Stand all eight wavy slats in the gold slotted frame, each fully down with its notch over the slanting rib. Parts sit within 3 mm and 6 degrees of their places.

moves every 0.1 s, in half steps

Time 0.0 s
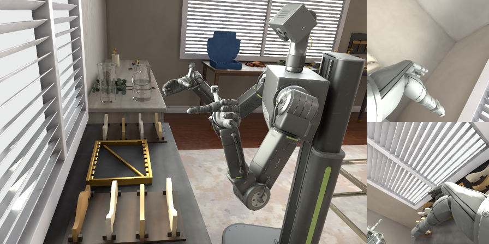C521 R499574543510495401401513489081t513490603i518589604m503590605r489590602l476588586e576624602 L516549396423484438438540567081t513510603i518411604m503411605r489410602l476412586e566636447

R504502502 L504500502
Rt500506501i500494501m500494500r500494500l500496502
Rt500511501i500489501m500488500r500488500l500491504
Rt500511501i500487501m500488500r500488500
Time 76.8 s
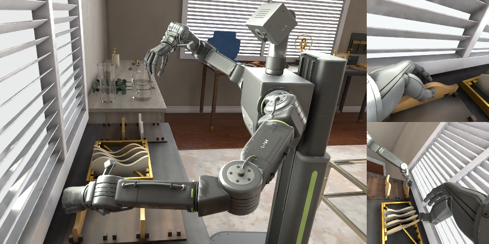C521 R479554513484596477444472422026t513520604i518559605m503559605r489559602l477560592e538544606 L435627418491567574599500512017t513475604i518446605m503446605r489447602l477445592e543589386

Lt500497500i500504500m500504500r500505500l500506500
Lt500497500i500504500m500504500r500505500l500506500
Lt500496500i500504500m500504500r500505500l500506500
Lt500496500i500504500m500504500r500503500l500506500
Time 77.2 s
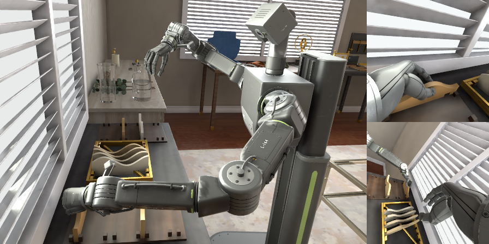C521 R479554513484596477444472422026t513520604i518559605m503559605r489559602l477560592e538544606 L435627418491567574599500513010t513473605i518450605m503451605r489452603l477452592e543589386

Lt500501500i500504500m500505500r500499500l500502499
Li500505500m500501500
L511480526t500497499i500502500r500501500
L511468523t501489497i500501499m500501499
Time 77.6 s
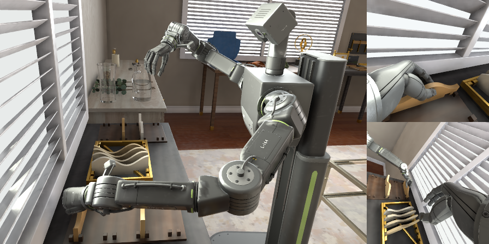C521 R479554513484596477444472422026t513520604i518559605m503559605r489559602l477560592e537544606 L435627418491567574599500512010t512475605i518453606m503452605r489452603l477453592e543589386

L510444521499498502500t501484496i499503498m500503499r500502499
R505500503500500500500 L510420516499486502500t502481494i499506497m500505498r501503499
L515398505498472504500t502484495i499508497
L522386493499462502500
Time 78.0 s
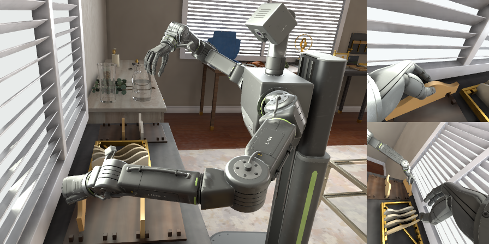C521 R479554513484596477444472422026t513520604i518559605m503559605r489559602l477560592e538544606 L435616417483567572597500522007t513472604i517451605m503452605r490453602l477453591e546584383

L535390475499456502500t501485495r500502499
L549406453499452502500t500485495i500510496
L561436432499450502500
L568464415499450502500
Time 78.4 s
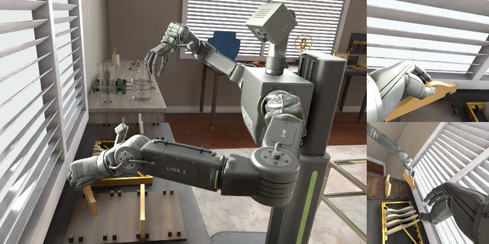C521 R479554513484596477444472422026t513520604i518559605m503559605r489559602l477560592e538544606 L442602409465568565589501546007t513472605i517452605m503453605r490453602l477454591e556575375

L568484415499456502500
L560494425499462502500
L548498441499470502500
L535500462498478499500
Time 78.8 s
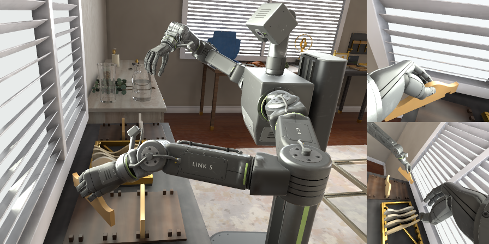C521 R479554513484596477444472422026t513520604i518559605m503559605r489559602l477560592e537544606 L450600397452568556577502563007t513472605i517452605m503453605r490453602l477454591e568570371

L522502478498486499500
L514500489
hold
Lt499485495i500509497m501506497r500501500
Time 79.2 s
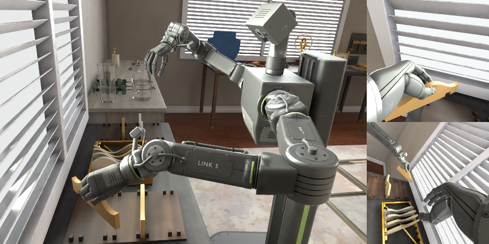C521 R479554513484596477444472422026t513520604i518559605m503559605r489559602l477560592e537544606 L451600394450568554575502567007t513472605i517452605m503453605r490453602l477454591e571569370

hold
hold
B500498500
B499493499
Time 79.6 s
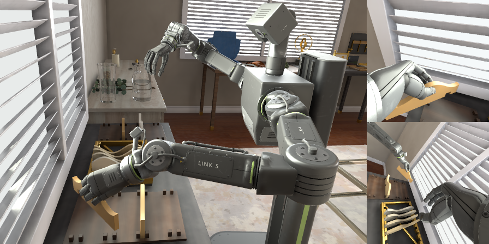C521 R479554513484596478444472422026t513520604i518559605m503559605r489559602l477560592e537544606 L451601395450568554575502567007t513472605i518452605m503453605r489453602l477454591e571569370

B499486497
B498478495
R504500511 B496470494
B494463492
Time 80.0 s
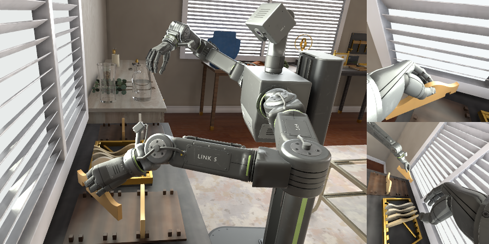C521 R480554523484596478444473422026t513520604i518559605m503559605r489559602l477560592e538544615 L452600405450568554575502566007t513472605i518452605m503453605r489453602l477454591e570570379

L503500513 B492458488
B490453485
B491447486
L506498519 B493440488
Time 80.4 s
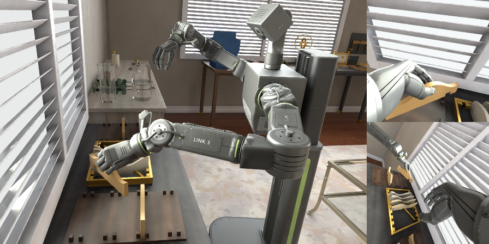C521 R484554544483596479441473424026t513520604i518559605m503559605r489559602l477560592e548546638 L452601427452568556577502564007t513472605i518452605m503453605r489453602l477454591e569570400

B497433492
L503504513 B499427493
B498424492
B494423491
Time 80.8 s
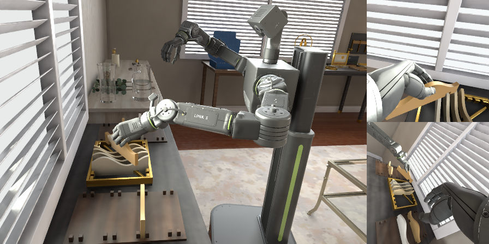C521 R491553585482596478439471426026t513520604i518559605m503559605r489559602l477560592e552546667 L454598469454568556579503561007t513472605i518452605m503453605r489453602l477454591e566571430

B491424489
B490425488
R492506485 L494512486 B491426486
L492506498 B493427486
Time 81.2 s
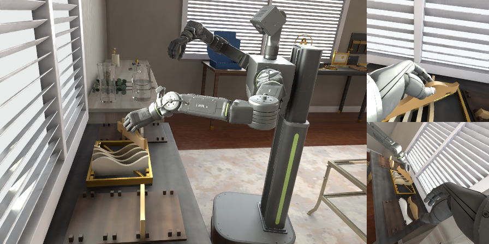C521 R497554615482596479437472428026t513520604i518559605m503559605r489559602l477560592e559545696 L457601501456568559581502558007t513472605i518452605m503453605r489453602l477454591e567572463

B494429487
B494432488
B494435489
L509496496 B494440489
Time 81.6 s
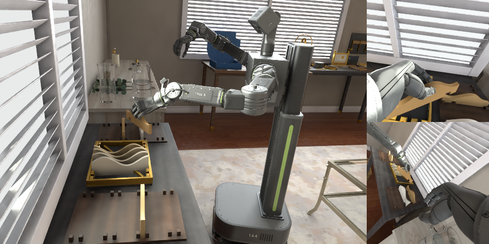C521 R504554648481596480434472430026t513520604i518559605m503559605r489559602l477560592e568545726 L460600535458568560583502556007t513472605i518452605m503453605r489453602l477454591e569572493

B495445491
B495452492
B496458493
B496465494
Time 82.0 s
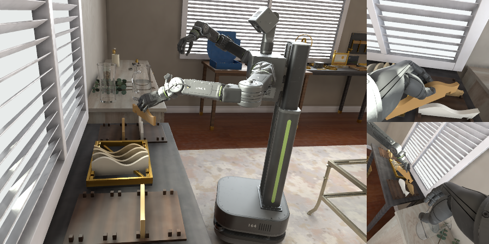C521 R509554670481596480432472432026t513520604i518559605m503559605r489559602l477560592e576545747 L462600558459568561584502554007t513472605i518452605m503453605r489453602l477454591e571572515

B497471495
B498479496
B499487498
hold
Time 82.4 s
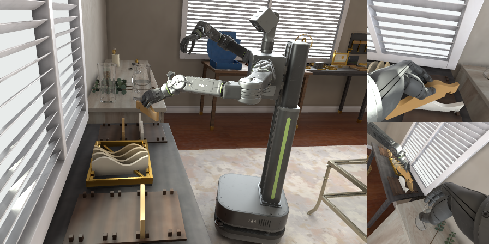C521 R512554679480596480432472432026t513520604i518559605m503559605r489559602l477560592e580545757 L464600567460568561585503553007t513472605i518452605m503453605r489453602l477454591e572572524

hold
hold
hold
hold
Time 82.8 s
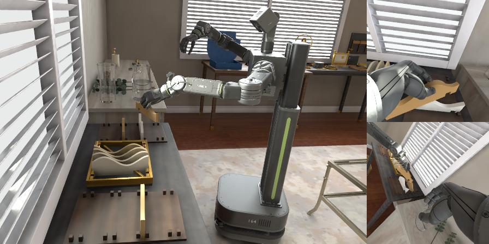C521 R512554678480596480432472432026t513520604i518559605m503559605r489559602l477560592e580545757 L464600566460568561585502553007t513472605i518452605m503453605r489453602l477454591e572572525

hold
hold
hold
hold
L498502490500492500500
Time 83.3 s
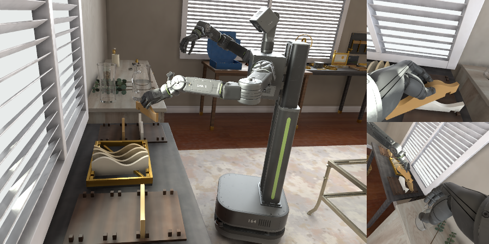C521 R512554678480596480432472432026t513520604i518559605m503559605r489559602l477560592e580545757 L464600567460568561585502553007t513472605i518452605m503453605r489453602l477454591e572572525

L492502480500484500500
L485502463498470499500
L479502449498460499500
L474502440498452499500
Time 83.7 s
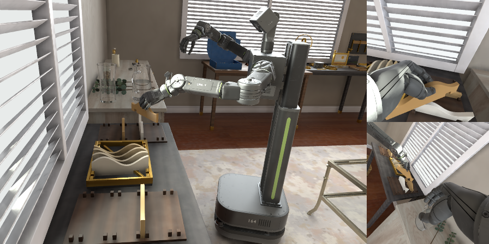C521 R512554678480596480432472432026t513520604i518559605m503559605r489559602l477560592e580545757 L461600561451569553575502566007t513472605i518452605m503453605r489453602l477454591e571573525

L473502437497448501500
L472502436497446501500
L472502436496446500500
L470502435496446500500
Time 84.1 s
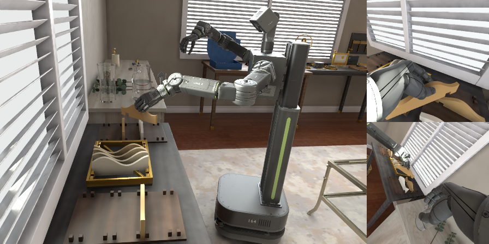C521 R512554678480596480432472432026t513520604i518559605m503559605r489559602l477560592e580545757 L456600551438570537554503584007t513472605i518452605m503453605r489453602l477454591e568575527

L470502435496446498500
L470504435498446499500
L470504435498446499500
L470504435497446501500
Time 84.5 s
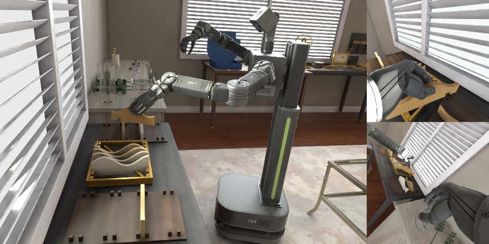C521 R512554678480596480432472432026t513520604i518559605m503559605r489559602l477560592e580545757 L451600540431571517527504596007t513472605i518452605m503453605r489453602l477454591e561577532

L470502435496446500500e443502545
L469504437496446500500e440498552
L470504440496450498500
L475512447498460499500
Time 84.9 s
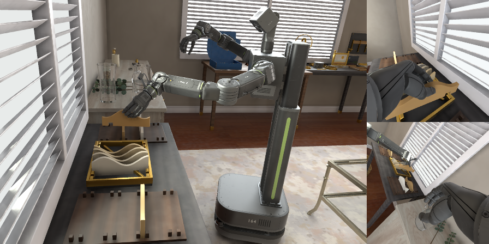C521 R511554678480596480432472432026t513520604i518559605m503559605r489559602l477560592e580545757 L446601529430571496500506600007t513472605i518452605m503453605r489453602l477454591e552578539

L480520456498472499500
L489528470498484499500t499486495i499509496
L493530483
L499522493500496500500
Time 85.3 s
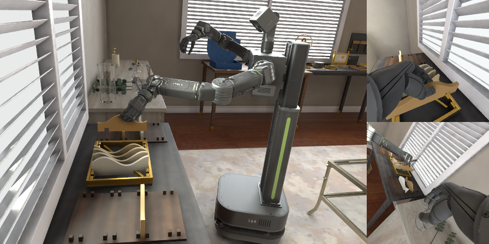C521 R511554678480596480432472432026t513520604i518559605m503559605r489559602l477560592e580545757 L444605525431571489490507599007t512473605i518453605m503453605r489453602l477454591e547579545

hold
hold
L501504498
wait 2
L497516496504498497500
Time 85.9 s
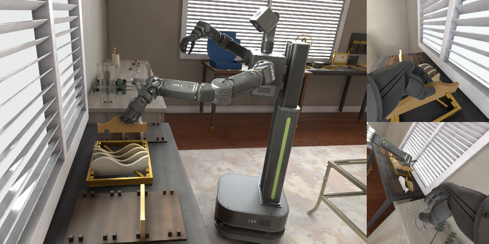C521 R511554678480596480432472432026t513520604i518559605m503559605r489559602l477560592e580545757 L444606525431571488490506599007t512473605i518453605m503453605r489453602l477454591e547580545

L493532496510498494500
L491548495511496492500
L491554495510498494500
L495556497506498496500
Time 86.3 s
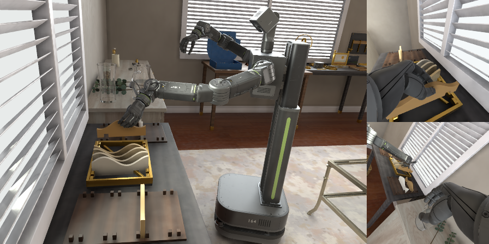C521 R511554678480596480432472432026t513520604i518559605m503559605r489559602l477560592e580545757 L443611525433574491488502599007t512473605i518453605m503453605r489453602l477454591e545581549

L499552497
L501546498
L502540496
L496532498
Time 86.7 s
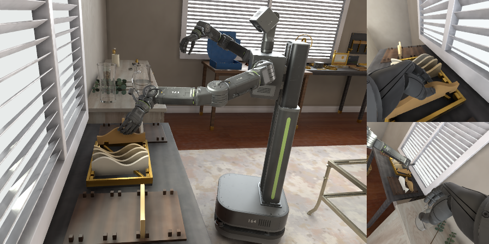C521 R511554678480596480432472432026t513520604i518559605m503559605r489559602l477560592e580545757 L442619524434575491488501599007t512473605i518453605m503453605r489453602l477454591e544584551

L493526496
L492524498
L497526496
L504528497499500506500
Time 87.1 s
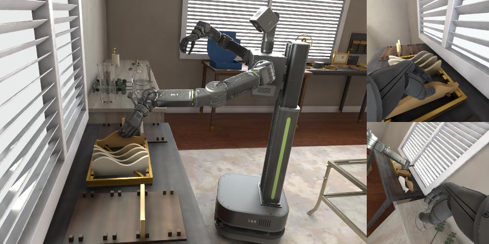C521 R511554678480596480432472432026t513520604i518559605m503559605r489559602l477560592e580545757 L442623524434575491488501599007t512473605i518453605m503453605r489453602l477454591e543585553

L510530498499500511500
L510522498499500511500
L507514499
hold
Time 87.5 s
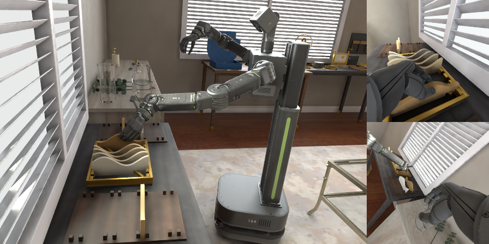C521 R512554678480596480432472432026t513520604i518559605m503559605r489559602l477560592e580545757 L443626524430571491488501599007t512473605i518453605m503453605r489453602l477454591e545588551

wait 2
L501502498t500488497i500506498m500504498
L501500498t500496499i500502499m500501499r500501500
Lt500501500i500499500m500499500r500499500l500499500
L499500497t500501500i500499500m500499500r500498500l500498500
Lt500502500i500498500m500498500r500497500l500497500
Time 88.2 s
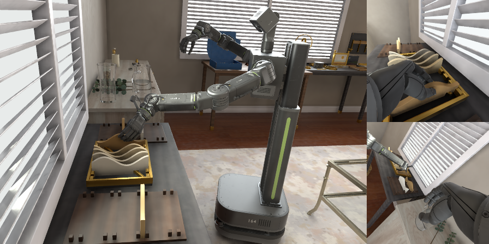C521 R511554678480596480432472432026t513520604i518559605m503559605r489559602l477560592e580545757 L443626525430571491488501599011t513475605i518451605m503452605r489452602l477453591e545588551

Lt500502500i500498500m500497500r500497500l500497500
Lt500505499i500494500m500493500r500493500l500493500
Lt500503499r500493500l500492500
L501502498i500495500m500495500l500493500
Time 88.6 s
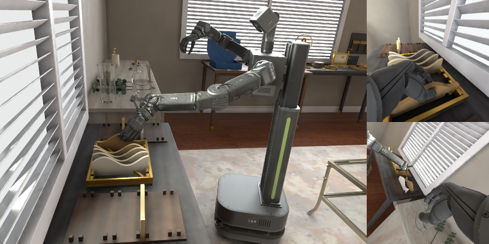C521 R511554678480596480432472432026t513520604i518559605m503559605r489559602l477560592e580545757 L443626524430571491488501599019t512478604i518447605m503446605r489446602l477446591e545587551

L501500498t500499500l500496500
L501486503
L500470504498502499500t500502500i500497500m500497500r500497500l500497500
L499458506493510492500t500502500e505470482
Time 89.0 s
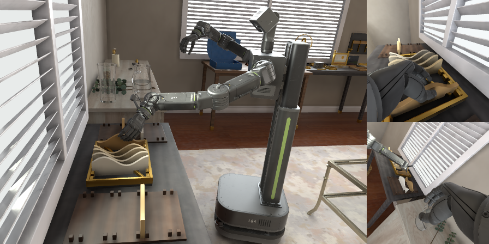C521 R511554678480596480432472432026t513520604i518559605m503559605r489559602l477560592e580545757 L443624525430571491488501599022t512478604i518444605m503443605r489443603l477442591e545587550

L499454506488520485500
L503456513485530477500l500499500
L504458522482534473500
L510466534480538472500
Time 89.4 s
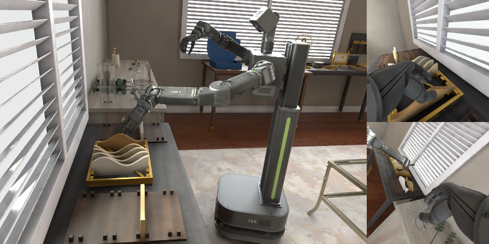C521 R511554678480596480432472432026t513520604i518559605m503559605r489559602l477560592e580545757 L443616527437577494501509600026t512480604i518442605m503441605r489441603l477440591e546583547

L511474544479538471500
L514482547479538471500
L512486551480538469500
L512490551480538469500
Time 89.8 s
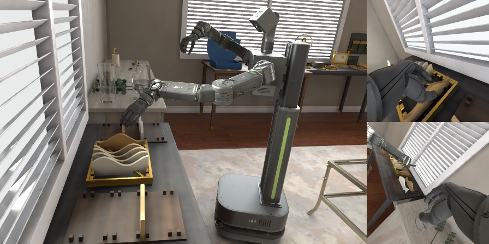C521 R512554678480596480432472432026t513520604i518559605m503559605r489559602l477560592e580545757 L445613535449586496524519595026t512480604i518442605m503441605r489441603l477440591e548580544

L514494552480538469500
L514496552479538471500
L513496554479538471500
L513498554480538469500
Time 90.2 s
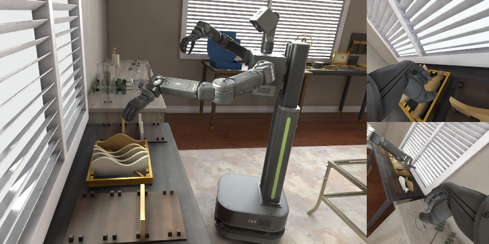C521 R511554678480596480432472432026t513520604i518559605m503559605r489559602l477560592e580545757 L448612543463593494546524585026t512480604i518442605m503441605r489441603l477440591e548579544

L515500555480538469500e495476502
L515502555480538469500e494478504
L513502554479538471500
L513502554480538469500
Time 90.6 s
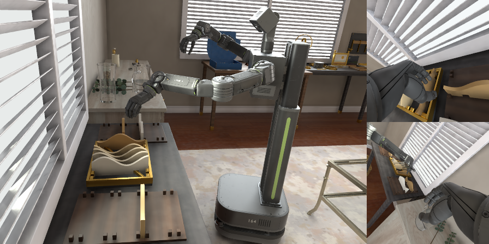C521 R512554678480596480432472432026t513520604i518559605m503559605r489559602l477560592e580545757 L450611552477597490567524571026t512480604i518442605m503441605r489441603l477440591e547576544

L515502555480536469500
L514502556480536469500
L514504556479538471500
L514506556479538471500
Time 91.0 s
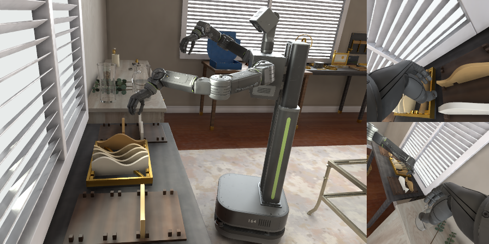C521 R511554678480596480432472432026t513520604i518559605m503559605r489559602l477560592e580545757 L453612561490598481583518553026t512480604i518442605m503441605r489441603l477440591e545575547

L515506555480538469500e484472519
L515508555481536470500e480460521
L514510552480536472500e479458523
L513512545483532476500e483462520
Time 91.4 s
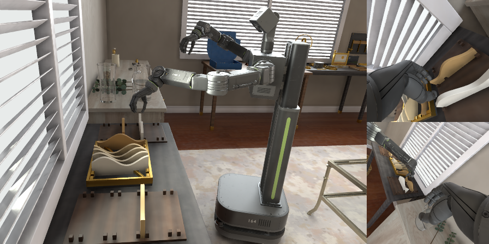C521 R511554678480596480432472432026t513520604i518559605m503559605r489559602l477560592e580545757 L455613570501596471594509533026t512480604i518442605m503441605r489441603l477440591e542571550

L511512537486526479500e486468520
L508514524490520484500e488470514
L504512513493514487500e492476512
hold
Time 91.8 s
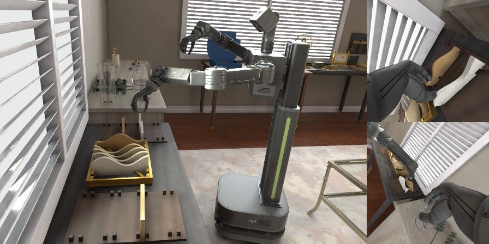C521 R511554678480596480432472432026t513520604i518559605m503559605r489559602l477560592e580545757 L457614575506593464598501520026t512480604i518442605m503441605r489441603l477440591e540567553

L502506501
hold
hold
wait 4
L501504494
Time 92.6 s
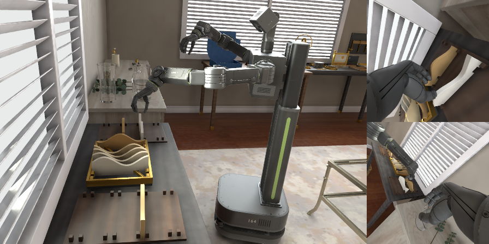C521 R511554678480596480432472432026t513520604i518559605m503559605r489559602l477560592e580545757 L457615575507593463598500519026t512480604i518442605m503441605r489441603l477440591e540567553

L499504493
hold
hold
hold
L503514499
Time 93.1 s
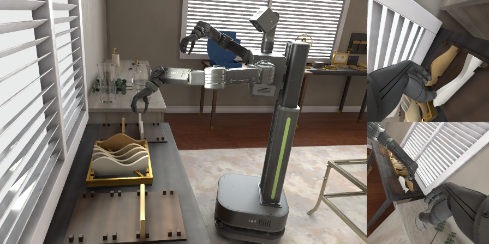C521 R511554678480596480432472432026t513520604i518559605m503559605r489559602l477560592e580545757 L457615574507593463598500519026t512480604i518442605m503441605r489441603l477440591e540567553

L502530501
L504552502
L502566501
L502568501
